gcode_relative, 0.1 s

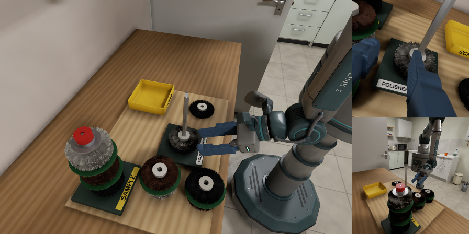R 558 259 975, 87 -13 -48, -14 -99 2, 43. Camera 604 626 1443, 7 -67 -74, -99 -11 1

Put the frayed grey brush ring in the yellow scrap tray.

G91 G1 X11.6 Y-14.4 Z-5.5
